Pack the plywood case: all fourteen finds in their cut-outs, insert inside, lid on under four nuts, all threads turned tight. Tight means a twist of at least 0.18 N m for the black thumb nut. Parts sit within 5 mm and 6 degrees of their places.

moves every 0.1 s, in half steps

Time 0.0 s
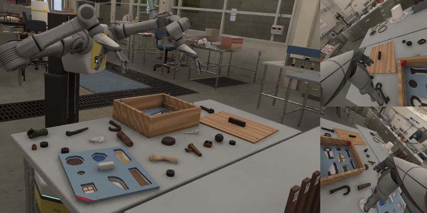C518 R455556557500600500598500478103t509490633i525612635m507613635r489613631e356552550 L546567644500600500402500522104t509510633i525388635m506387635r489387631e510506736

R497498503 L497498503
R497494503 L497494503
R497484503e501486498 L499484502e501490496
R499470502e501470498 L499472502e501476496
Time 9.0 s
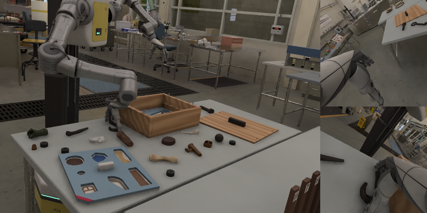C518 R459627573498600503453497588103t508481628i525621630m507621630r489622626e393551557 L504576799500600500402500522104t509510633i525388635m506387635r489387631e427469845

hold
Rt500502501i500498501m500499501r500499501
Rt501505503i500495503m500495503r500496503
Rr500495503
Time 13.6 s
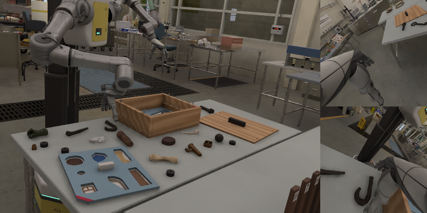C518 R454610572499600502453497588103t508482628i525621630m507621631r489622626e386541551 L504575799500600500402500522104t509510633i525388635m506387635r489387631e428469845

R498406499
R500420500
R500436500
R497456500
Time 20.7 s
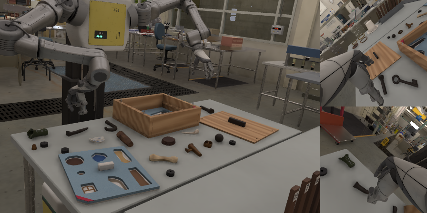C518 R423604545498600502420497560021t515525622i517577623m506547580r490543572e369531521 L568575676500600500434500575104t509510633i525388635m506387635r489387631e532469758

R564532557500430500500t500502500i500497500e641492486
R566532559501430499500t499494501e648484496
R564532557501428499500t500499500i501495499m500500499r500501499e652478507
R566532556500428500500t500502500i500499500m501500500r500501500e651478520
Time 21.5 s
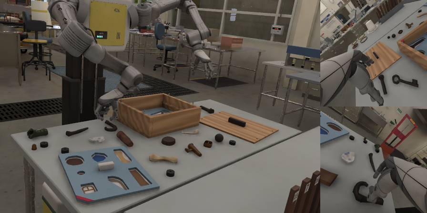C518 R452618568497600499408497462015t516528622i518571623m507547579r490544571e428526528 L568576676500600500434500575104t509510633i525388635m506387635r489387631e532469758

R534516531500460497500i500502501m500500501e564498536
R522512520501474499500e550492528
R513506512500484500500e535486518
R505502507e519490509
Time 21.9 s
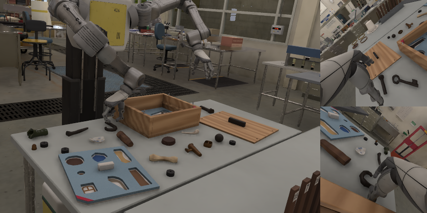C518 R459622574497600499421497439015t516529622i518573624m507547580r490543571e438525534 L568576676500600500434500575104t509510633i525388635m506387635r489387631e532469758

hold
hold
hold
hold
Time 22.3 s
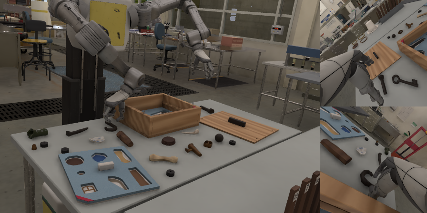C518 R459622574498600498422497438015t516529622i518573624m507547580r490543571e439524534 L568576676500600500434500575104t509510633i525388635m506387635r489387631e532469758

R497506503
R497514503500500497500
R497526503
R499532501
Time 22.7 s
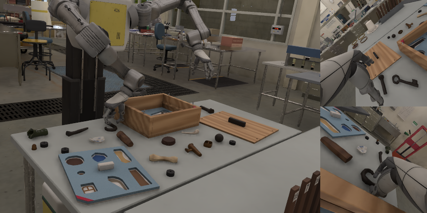C518 R459624575498600498421498438015t516529622i518573624m507547580r490543571e439527535 L568576676500600500434500575104t509510633i525388635m506387635r489387631e532469758

R497528500
R499520499
R497510500
Rt500503501i500496501
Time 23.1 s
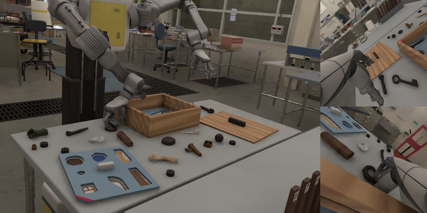C518 R459628575499600498421498438015t516529621i518573623m507547580r490543571e439529536 L568575677500600500434500575104t509510633i525388635m506387635r489387631e532469758

Rt501504501
hold
Rt500504501i500496501
Rt500504501
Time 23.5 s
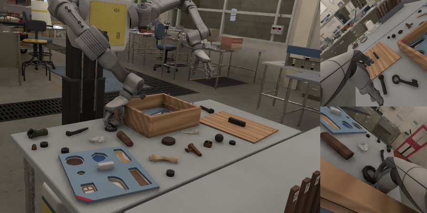C518 R459628574499600498421498438010t517532622i518570623m507547580r490543571e439529536 L568576676500600500434500575104t509510633i525388635m506387635r489387631e532469758

Ri500496501
Rt500504501i500496501
Rt501504501
Rt500503499i500496499
Rt501512496i502487495m500500497r500501498
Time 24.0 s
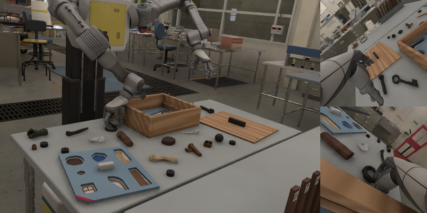C518 R459629574499600498421498438005t517536622i518568623m507547580r490543571e439529536 L568576676500600500434500575104t509510633i525388635m506387635r489387631e532469758

Rt502520491i504479489r500500497
Rt502522491i504478489m500500496r500500497
Rt502522491m500500497r500500497
Rt502522492m500500497r500500497
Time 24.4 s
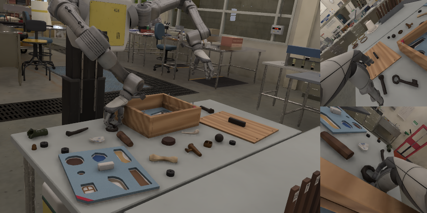C518 R459629575499600498421498438003t518537620i522566622m507547575r490544567e439529536 L568576676500600500434500575104t509510633i525388635m506387635r489387631e532469758

Rt502522492m500500497r500500497
Rt502521492m500500497r500500497
Rt502521492m500500497r500501497
R500500500t502521492m500500497r500501497
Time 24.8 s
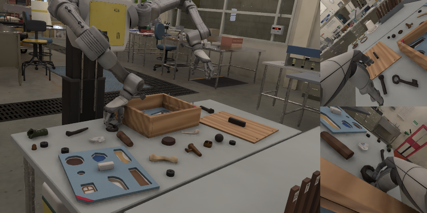C518 R459629575499600498421498438002t518538620i522566622m507547572r490544564e439529536 L568576676500600500434500575104t509510633i525388635m506387635r489387631e532469758

R500490500t503521492m500500497
R499474499t503521491m500501497r499501498
R497458500t503522491
R497442500t503522491m500501499r500501499
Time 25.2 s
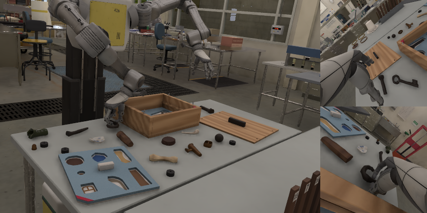C518 R459623575499600499421498438003t518538621i522566623m507548568r489545561e439526535 L568576676500600500434500575104t509510633i525388635m506387635r489387631e532469758

R496426502
R500410503
R503402503500506500500
R509406508499514501500
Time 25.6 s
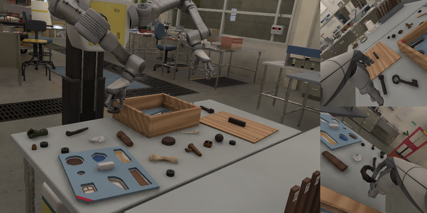C518 R460604575499600498420499440003t518538621i522566623m507548568r489546561e439514531 L568576676500600500434500575104t509510633i525388635m506387635r489387631e532469758

R515420513500524503500
R522438520501536501500
R530458527500548500500
R537476530500558500500
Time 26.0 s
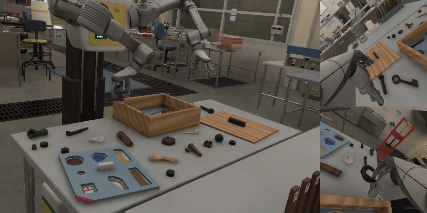C518 R466593580499600499406498465003t518538621i522566623m507548568r489546561e441506532 L568576676500600500434500575104t509510633i525388635m506387635r489387631e532469758

R542492534501564501500
R545498537501568501500
R545498537500568500500
R543498539500568500500
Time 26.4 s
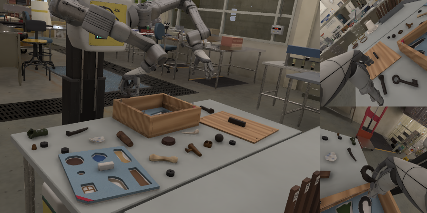C518 R475592587497600500401497514003t518538621i522566623m507548568r489546561e444509534 L568576676500600500434500575104t509510633i525388635m506387635r489387631e532469758

R545500540501570499500
R542506537500568497500e502516504
R540512533500564497500e502516504
R533528529501554499500
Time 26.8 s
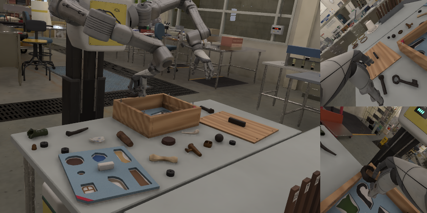C518 R485594595498600500418498558003t518538621i522566623m507548568r489546561e445512535 L568576676500600500434500575104t509510633i525388635m506387635r489387631e532469758

R527546524501544499500t506522491r500501499
R519564517501532499500t506522491
R512580511500522497500t506522491
R503582505500512497500t506521491i501478488e502552518
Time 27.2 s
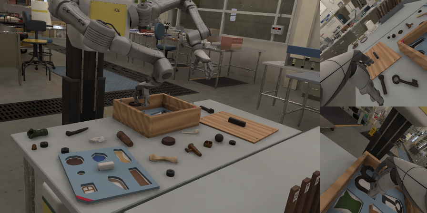C518 R489608598498600501433497574003t518538621i522566623m507548568r489547560e444522537 L568576676500600500434500575104t509510633i525388635m506387635r489387631e532469758

R499572501t506521491e507542519
R497554500t507522490i502479488
R496536502t507522490i504480489
R496518499t507522490
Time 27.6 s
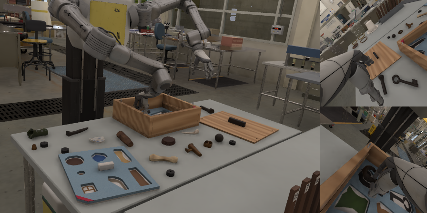C518 R489618599498600502433498574003t518538621i518566623m507548568r489547560e444529540 L568576676500600500434500575104t509510633i525388635m506387635r489387631e532469758

Rt506522490
R497498500t506522490
Rt506522490
Rt506522490
R497502500499500501500t506522490
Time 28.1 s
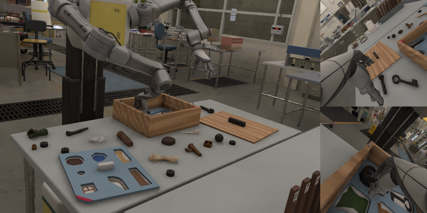C518 R489619599498600501433498574003t518538621i518566623m507548568r489547560e444530540 L568576676500600500434500575104t509510633i525388635m506387635r489387631e532469758

R499508501499498504500t506522490
R500514503497498506500t506522490
R500516503t506522490
R499512499499498501500t504511496i502489495
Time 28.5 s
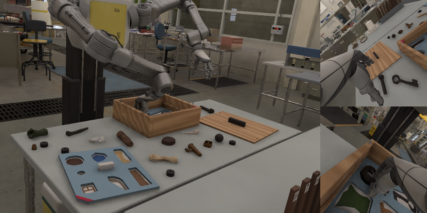C518 R489623599495600500432497574003t518538621i518566623m507548568r489547560e446532543 L568576676500600500434500575104t509510633i525388635m506387635r489387631e532469758

Rt500500501i500499500
Rt500499500i500501500
hold
Rt500500499i500500499
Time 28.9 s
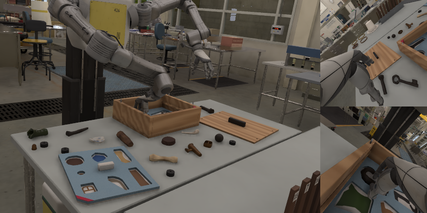C518 R489623599495600500432497573005t517536622i518568623m507548568r489547560e446533543 L568576676500600500434500575104t509510633i525388635m506387635r489387631e532469758

Rt500498500i500501500m500500501r500499501
Rt499493500i499505500m500499506r500498505
Ri499504501m500498508r500499507
Rm500499508r500499507
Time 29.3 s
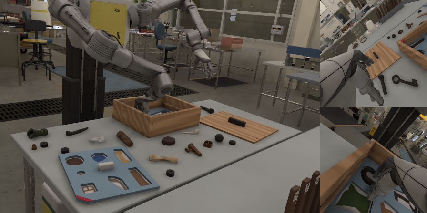C518 R489623598495600500432497573012t516530622i518572623m507547575r489545566e447532543 L568576676500600500434500575104t509510633i525388635m506387635r489387631e532469758

Rm500500506r500499506
Rt500499501
Rm500500502r500499503
hold
Rm500500501
hold
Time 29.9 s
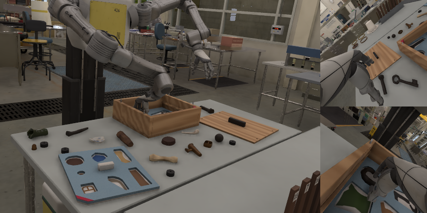C518 R489623598495600500432497573014t516529622i518572624m507546580r489543571e446532543 L568576676500600500434500575104t509510633i525388635m506387635r489387631e532469758

R499494501
R497486500
R497474500
R497458500
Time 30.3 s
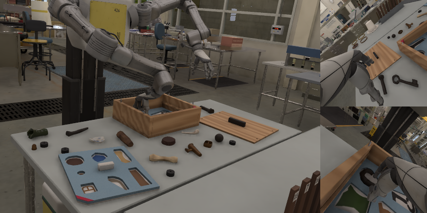C518 R489619599495600500432497573014t516529622i518572624m507547580r489543571e446531542 L568576676500600500434500575104t509510633i525388635m506387635r489387631e532469758

R493442499t500498500i500502500e501462484
R487428494e496452478
R478424486i500502500e484450470
R467428476500498500500e472454465
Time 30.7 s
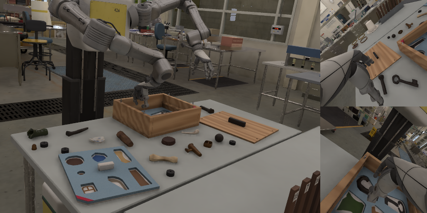C518 R487606597496600500432497573017t516527622i518574624m507547580r489543571e444521537 L568576676500600500434500575104t509510633i525388635m506387635r489387631e532469758

R453442466501496501500e462458461
R439456454501494501500e449464458
R428472446501494501500e439472457
R420484442500494500500e431476457
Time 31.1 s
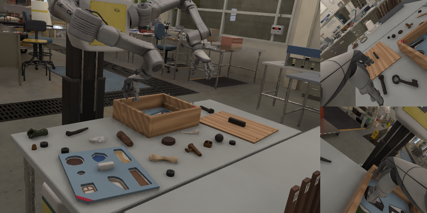C518 R476597588496600500429497570017t516527622i517575624m507547580r489543571e433513528 L568576676500600500434500575104t509510633i525388635m506387635r489387631e532469758

R417494440500494500500e424480459
R414498437501492499500e420484463
R413500436501492501500e415488467
R413504436501492501500e413488471
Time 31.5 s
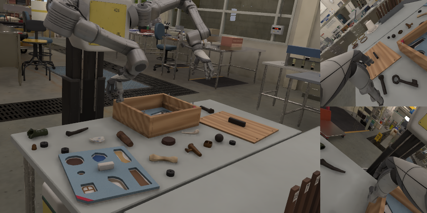C518 R458596575497600501426497567017t516527622i517575624m507547580r489543571e415509519 L568576676500600500434500575104t509510633i525388635m506387635r489387631e532469758

R414510437500494500500e418488478
R414520440500494500500e421494483
R417532440500492500500e426498487
R422546441500492500500
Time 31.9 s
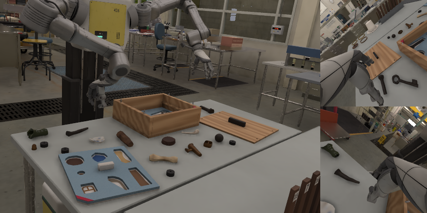C518 R441600562498600501422498563017t516527622i517575624m507547580r489543571e397507515 L568576676500600500434500575104t509510633i525388635m506387635r489387631e532469758

R426556448500494500500
R433564451500496500500
R444566458500496500500
R454560467500496500500
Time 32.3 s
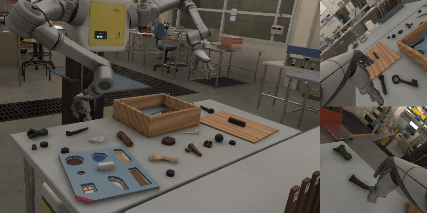C518 R426615550498600502420497560017t516527622i517575624m507547580r489543571e386513515 L568576676500600500434500575104t509510633i525388635m506387635r489387631e532469758

R465548477
R478532486499498499500
R490516494
hold
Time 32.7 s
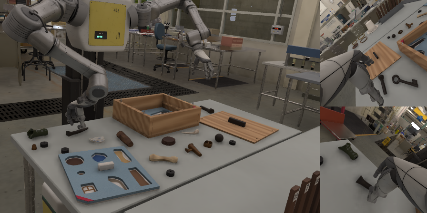C518 R422621547498600502419497559017t516527622i517575624m507547580r489543571e383516516 L568576676500600500434500575104t509510633i525388635m506387635r489387631e532469758

hold
hold
R503506500
R504516501499498501500
R503528500e521518503
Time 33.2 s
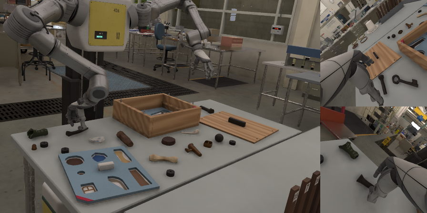C518 R423623547498600501419497558017t516527622i517575624m507547580r489543571e384518516 L568576676500600500434500575104t509510633i525388635m506387635r489387631e532469758

R500534500e517522505
R499530501e512520505
R497522503
hold
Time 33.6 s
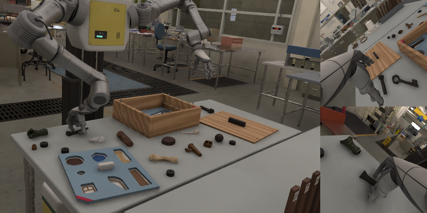C518 R423628547497600501419497558017t516527622i517575624m507547580r489543571e386521517 L568576676500600500434500575104t509510633i525388635m506387635r489387631e532469758

R497508500t500504500i500496500
hold
Ri500496501
Rt500503501i500496501
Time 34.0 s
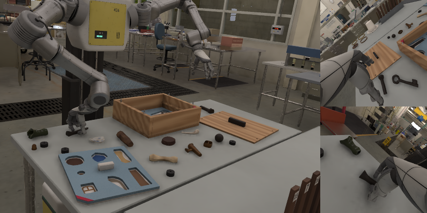C518 R423629548497600501419497558013t516530621i518573623m507547580r489543571e386521517 L568576676500600500434500575104t509510633i525388635m506387635r489387631e532469758

Rt500503501
Rt500503501i500496501
Rt500503501i500496501
Rt500503501
Rt501504501i500501501
Rt500508498i501492497m500500499r500500499
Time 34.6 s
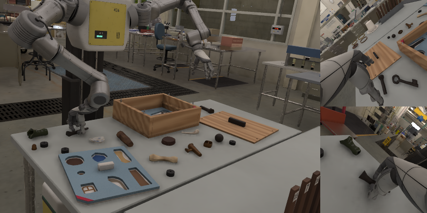C518 R423628548497600501419497558008t517534622i518570623m507547580r489543571e387521517 L568576676500600500434500575104t509510633i525388635m506387635r489387631e532469758

Rt501516494i503483492m500500497r500500497
Rt502523490i505475487m500500496
Rt502522491r500500497
Rt502522491i505477489m500500497r500500497
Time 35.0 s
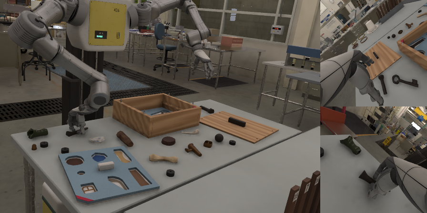C518 R423629548497600501419497558005t517536621i518568622m507547576r489543568e386522517 L568576676500600500434500575104t509510633i525388635m506387635r489387631e532469758

Rt502522491i504478489m500500497r500500497
Rt502523491m500500497r500500497
Rt502523491m500500497r500501497
R497500500t502523491m500500497r500501497
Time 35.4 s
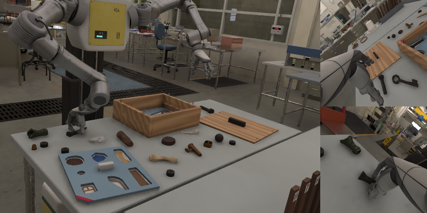C518 R423629548497600501419497558005t517536621i522567622m507547572r489544564e386522517 L568576676500600500434500575104t509510633i525388635m506387635r489387631e532469758

R496490499t502522491m500500497r500501497
R497474500t502523491m500501497
R499458501500502500500t502523490r500501498
R504442504500508500500t503523490m500501498
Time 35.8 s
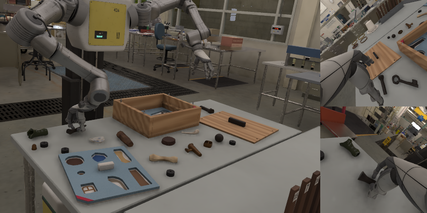C518 R423624548498600501419497558005t517536621i522567622m507548569r489545561e385519516 L568576676500600500434500575104t509510633i525388635m506387635r489387631e532469758

R510426506500516500500t503523490m500501499r500502499
R520412510500524500500t503523490
R529404513500536500500e487438494
R539408516500548500500
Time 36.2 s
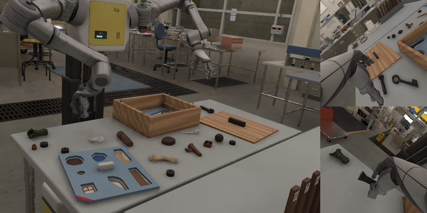C518 R427609549498600501427498569005t517536621i522567622m507548568r489547560e381507515 L568576676500600500434500575104t509510633i525388635m506387635r489387631e532469758

R548420521503556500500
R554438524503564500500
R557458524500568500500
R558478525500570500500e494490500
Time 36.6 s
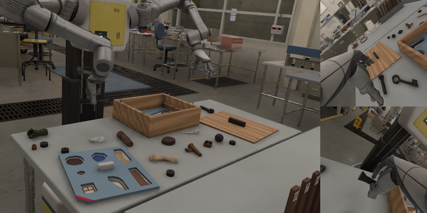C518 R439593554498600501467498595005t517536621i522567622m507548568r489547560e378501515 L568576676500600500434500575104t509510633i525388635m506387635r489387631e532469758

R560490526501570499500e494498500
R558498525501572499500e494498500
R558500525501572499500
R558500525501570499500
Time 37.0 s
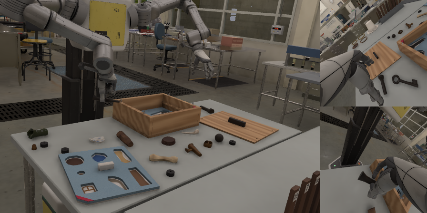C518 R452592559499600502518498598005t517536621i522567622m507548568r489547560e378500515 L568576676500600500434500575104t509510633i525388635m506387635r489387631e532469758

R558500525500570497500
R552500523500564497500
R541498518500550497500
R531498514500538497500t506523490i500479489
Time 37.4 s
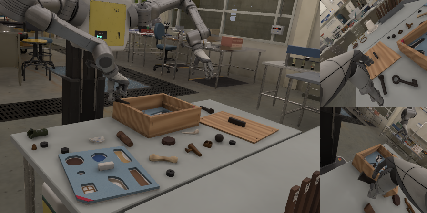C518 R463592564499600502558498581005t517536621i522567622m507548568r489547560e379500514 L568576676500600500434500575104t509510633i525388635m506387635r489387631e532469758

R528500514500534497500t506523490
R526500515500536497500t506523490
R526502515500536497500t506523490
R528500514500534497500t506523490
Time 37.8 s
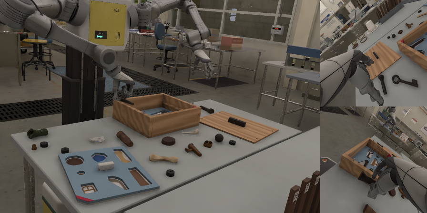C518 R469592566500600502577498564005t517536621i522567622m507548568r489547560e377507515 L568576676500600500434500575104t509510633i525388635m506387635r489387631e532469758

R528500514500534497500t507523489
R536500516500542497500t507523489
R549502520499556499500t507523489
R559502524499566499500t507523489
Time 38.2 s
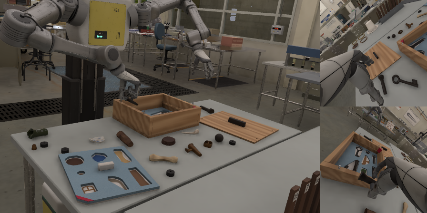C518 R476592569501600502590498543005t517536621i522567622m507548568r489547560e378524518 L568576676500600500434500575104t509510633i525388635m506387635r489387631e532469758

R564498525500570497500t507523489e552614535
R562498526498572496500t508523489e570606541
R561498528497572497500t508523489
R557500529499570499500t508523489 L497498500
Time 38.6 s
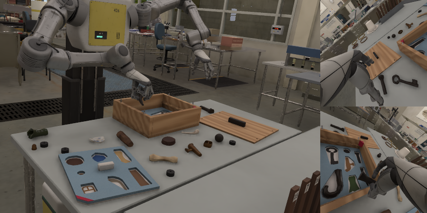C518 R490592575502600502599498488005t517536621i522567622m507548568r489547560e391546526 L568576676500600500433500575104t509510633i525388635m506387635r489387631e532469758

R557498529499570499500t508523489
R553504528499568499500t508523489
R548512527499564499500t508523489e598556574
R542528524497554500500t509523489
